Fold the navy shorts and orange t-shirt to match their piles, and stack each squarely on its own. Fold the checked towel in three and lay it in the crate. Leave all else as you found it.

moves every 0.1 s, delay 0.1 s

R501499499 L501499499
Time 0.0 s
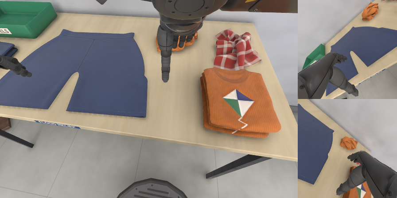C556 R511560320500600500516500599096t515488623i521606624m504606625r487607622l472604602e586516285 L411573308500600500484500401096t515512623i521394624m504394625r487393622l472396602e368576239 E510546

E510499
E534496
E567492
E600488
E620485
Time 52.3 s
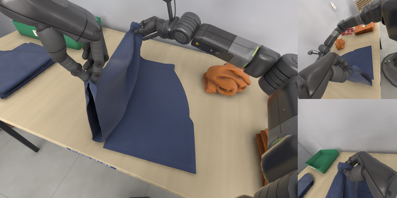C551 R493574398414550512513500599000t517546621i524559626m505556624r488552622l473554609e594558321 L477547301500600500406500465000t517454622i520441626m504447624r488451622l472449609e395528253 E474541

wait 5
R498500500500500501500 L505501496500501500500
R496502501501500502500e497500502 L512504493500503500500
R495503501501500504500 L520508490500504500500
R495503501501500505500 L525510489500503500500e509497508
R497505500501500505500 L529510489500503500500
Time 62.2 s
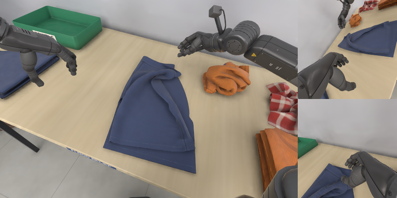C551 R540580382437577512519500598035t515522624i521572625m504572625r487573622l472575610e621554296 L443573327500600500424500435069t515495625i521411625m503410625r488410622l473409609e386541246 E474541

R505484480497498484500t500493500i500507500m500507500r500507500l500507500
R507487479498497484500t500489500i500510500m500510500r500510500l500510500
R508491478498496485500t500485500i500514500m500514500r500513500l501511500
R507493477498496486500r500510500
R506494476499496487500l501504499
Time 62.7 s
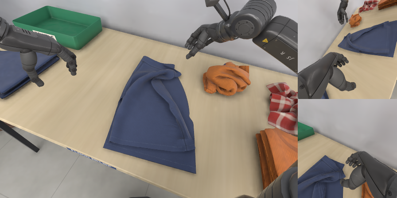C551 R544574372458591507514499599058t515510624i521584625m504584625r487584622l472587610e621553297 L443573327500600500424500435069t515495625i521411625m503410625r488410622l473409609e386541246 E474541

R506494476499496488500l500503499
R505495476499496489500
R505496475499497490500
R505496475499497490500
R505496475499497490500
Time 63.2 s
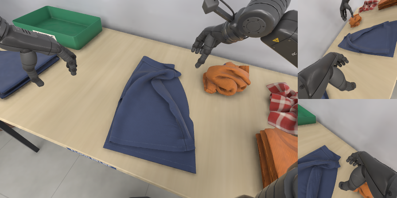C551 R548573360478597503507498600071t515504624i521589625m504589625r487589622l473591608e622552296 L443573327500600500424500435069t515495625i521411625m503410625r488410622l473409609e386541246 E474541

R504497475499497490500
R504498475499497491500
R503498477499497492500
R503498480499497493500
R502498485499498495500
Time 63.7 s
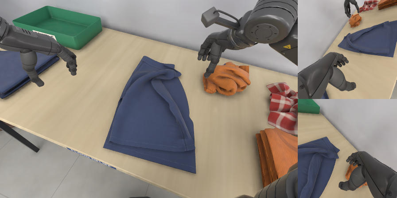C551 R551572348494600502502499600071t515504624i521589625m504589625r487589622l473592608e623551294 L443573327500600500424500435069t515495625i521411625m503410625r488410622l473409609e386541246 E474541

R502499489499499497500
hold
R500499497500500499500
hold
R499498499
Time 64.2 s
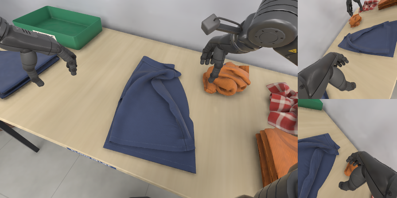C551 R553572343500600500500500600071t515504624i521589625m504589625r487589622l473592608e623551294 L443573327500600500424500435069t515495625i521411625m503410625r488410622l473409609e386541247 E474541

L501499499
R502498499 L508499500500501500500
R505498498 L516499502500502500500
R510497498 L527499504500503500500
R513496497 L534500506500503500500e516495519
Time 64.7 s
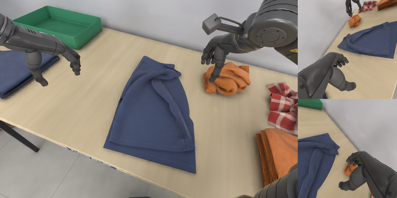C551 R554572343500600501500499600071t515504624i521589625m504589625r487589622l473592608e624551293 L447573327500600500423500436069t515495625i521411625m503410625r488410622l473409609e388541249 E474541

R514496497 L539501506500504500500e519494521
R514496498 L538501506500504500500
R514496498 L538502507500504500500
R514496497 L538504508500504499500
R514496497 L538505508501504499500
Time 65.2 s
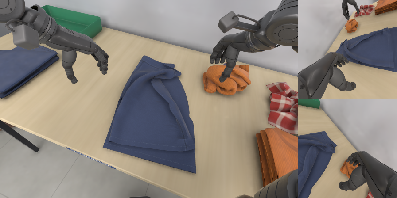C551 R561570342500600501500499600071t515504624i521589625m504589625r487589622l473592608e628550285 L466574331499600499419499442069t515495625i521411625m503410625r488410622l473409609e398539259 E474541

R514496497 L537505509501504500500e526500520
R514496498 L537504509501504500500e528498519
R515496498 L538505509500504500500e530500519
R516496498 L536507509500504500500e531502518
R515496497 L536508510500504500500
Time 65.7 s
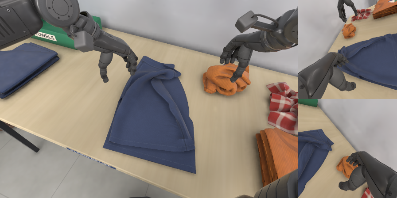C551 R569569342500600501500499600071t515504624i521589625m504589625r487589622l473592608e631548277 L486577337500600500415500448069t515495625i521411625m503410625r488410622l473409609e411539270 E474541

R515495497500500500500e504501486 L536507511501504500500
R514496497 L536510511501503500500
R513496498 L535511512501503499500
R512497498 L534512512
R512496497 L532515512501502500500
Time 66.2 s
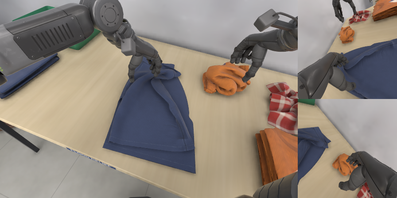C551 R576568341500600500499500600071t515504624i521589625m504589625r487589622l473592608e633549270 L505583344500600500411500454069t515495625i521411625m503410625r488410622l473409609e429543279 E474541

R513496497 L530519511500502500500
R515496498 L523525508500502500500e530513505
R516496498 L515531505501502500500e520515503
R514496497 L506532502
R511496497 L502529499
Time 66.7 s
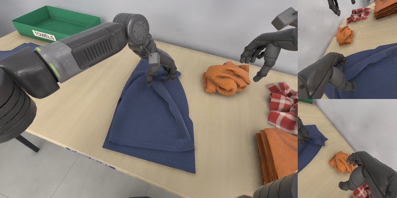C551 R584566341500600500500500600071t515504624i521589625m504589625r487589622l473592608e634548263 L518595349500600500410500457069t515495625i521411625m503410625r488410622l473409609e445549282 E474541

R508497498 L499522499
R505497499 L499514499
R502498499 L499507499
hold
hold
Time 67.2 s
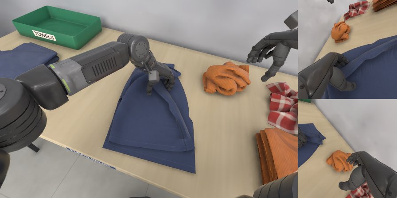C551 R588565341500600500500500600071t515504624i521589625m504589625r487589622l473592608e634548260 L519606350500600500410500457069t515495625i521411625m503410625r488410622l473409609e445556282 E474541

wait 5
L499499499i500501500r500503500l500502501
L499500499t500495500i499504500m501502500r500506500l500506501
Lt500499500i500502500r500502500l500502500
L500500499t500497500i500505500m500505500r500504500l500503500
L500500499t500497500i500505500m500505500r500505500l500504500
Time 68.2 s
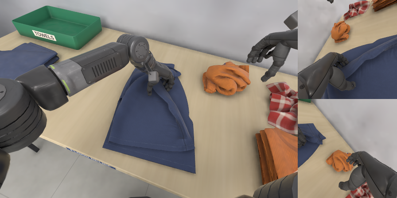C551 R588565341500600500500500600071t515504624i521589625m504589625r487589622l473592608e634548260 L519606350500600500410500457065t515493625i521414625m504412625r488414622l473413609e445556282 E474541

Li500505500m500505500r500505500l500505500
Lt500497500i500504500m500505500
Lt500497500i500502500m500504500r500501500
Lt500497500
Li500502500r500503500l500503500
Lt500493499i500505499m500502499r500507500l500506500
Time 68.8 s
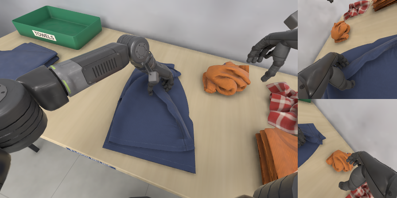C551 R588565341500600500500500600071t515504624i521589625m504589625r487589622l473592608e634548260 L519606350500600500410500457053t515488625i521420625m504420625r488419622l473418609e445556282 E474541

Lt500499500i500501500m500501500r500501500l500501500
L500499499t500499500i500502500m500503500r500501500l500501500
Lt500499500m500500501r500502500l500502500
Lt501492499i500504500m500501500r500504500l500504500
Lt500498500i500501500r500502500l500501500
Lt500493499i500504499m500504499r500504500l500503500
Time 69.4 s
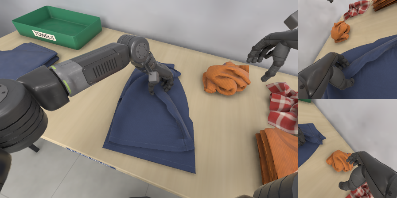C551 R588565341500600500500500600071t515504624i521589625m504589625r487589622l473592608e634548260 L519606350500600500410500457043t515481624i521425625m504422625r488425622l472424609e446556282 E474541

L500498499t499500500i500502500m500502500r500501500l501500500
Lt500497500i500501500m500501500r500503500l500503500
Lt501491499i500504500m500502500r500502500l500503500
L500499498t501484497i500508499m500504499r500503500
Lt502475493i499514497m500508498l500503500
L500499499t502479493i499513497m500508498r500504500l500503500
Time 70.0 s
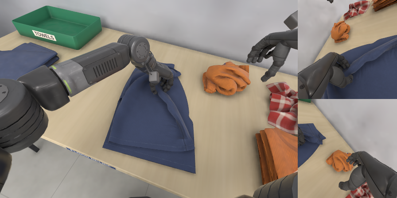C551 R588565341500600500500500600071t515504624i521589625m504589625r487589622l473592608e634548260 L519606350500600500410500457024t516469622i521432624m504427625r488430622l472428609e446556282 E474541

Lt501486495i500510498m500507499r500505500l500505500
Lt500495499m500505500r500506500l500505500
Lt500500502i500504500l500505500
L500499499t500495499i500506499m500504500r500504500l500504500
Lt500496499r500504500l500504500
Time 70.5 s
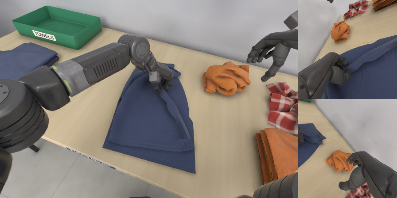C551 R588565341500600500500500600071t515504624i521589625m504589625r487589622l473592608e634548260 L519606350500600500410500457003t517456620i521440624m504436623r488436622l472434609e446556283 E474541

Lt501489495i500510497m500505499r500504500l500504500
L500499499t501489496r500503500
Lt501486494i499512496m500505499r500502500
Lt501485493i499513495r500502500l500502500
L500498499t501484492i499515495m500505499r500503500l500502500
hold
Ll500502500
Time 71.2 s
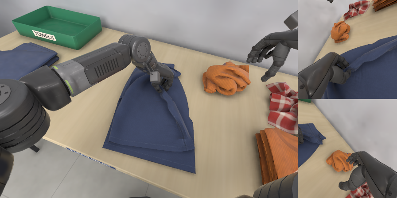C551 R588565341500600500500500600071t515504624i521589625m504589625r487589622l473592608e634548260 L520606350500600500410500457000t517454620i521440625m504441623r488442622l472440609e447556283 E474541

Lt501483492i499516495m500505499r500502500
Li499516494l500502500
Lt501482492i499517494
Lt502481491m501505498r500502499l501502500
Li499518493
L500499499t501480490m501506498r500502500l500502500
hold
Ll500501500
Li497519493r500501500
L499499499t501479490
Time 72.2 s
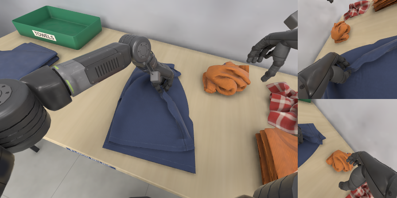C551 R588565341500600500500500600071t515504624i521589625m504589625r487589622l473592608e634548260 L520606350500600500410500457000t518454621i523441626m505443624r488446622l472445609e447556283 E474541

L498499499r500501500l500501500 B500500499
L497499499m500506497r500501500 B500500498
L497499499500499500500t502478489i499520492r500502500 B500501497
L496499499l500501500 B500501495
L495498499500498500500i499521492m500507497 B501502493
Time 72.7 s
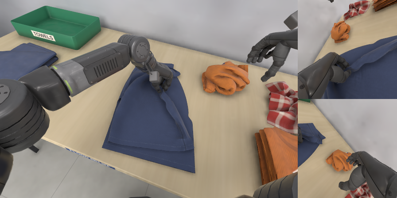C551 R588565341500600500500500600071t515504624i521589625m504589625r487589622l473592608e634548260 L519606350500600500410500457000t517454622i521440626m505444624r488448622l472446609e446557282 E474541

L494498500 B501502492
L493499500500498500500 B501502491
L491500500500498500500l500501500 B500502490
L491499500500498500500t502477488 B500503488
L490499500500498500500 B501503487
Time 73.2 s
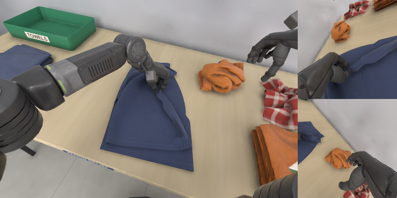C551 R588565341500600500500500600071t515504624i521589625m504589625r487589622l473592608e634548261 L516606351500600500411500454000t517455622i520440626m504444624r488448622l472447609e443556282 E474541

L489498500500497500500 B501503486
L488499501500497500500 B501504485
L488499500500497500500e492495499 B501504484
L487499499501496500500 B501504483
L486499500501496500500 B501504482
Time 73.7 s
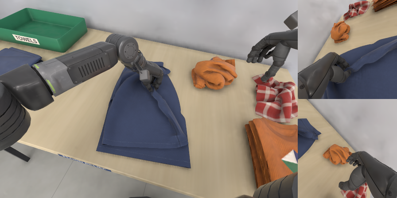C551 R588565341500600500500500600071t515504624i521589625m504589625r487589622l473592608e634548261 L510606351500600500414500449000t517454622i520440626m504444624r488448622l472447609e438556281 E474541

L486499500500496500500 B501505480
L484498500500496500500 B501505479
L484499499500496500500 B502505479
L484499499500496500500 B502505478
L483499499500496500500 B501505477
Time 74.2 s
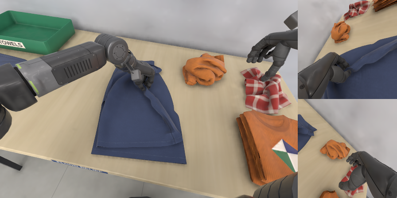C551 R588565341500600500500500600071t515504624i521589625m504589625r487589622l473592608e634548261 L503606352500600500418500443000t517454622i520440626m504444624r488448622l472447609e432554280 E474541

L482499498500495500500 B501505477
L482498498500495500500 B502506476
L482499498500495500500 B502506476
L482499498500495500500 B501506475
L482499497500495500500e487494495 B501506475
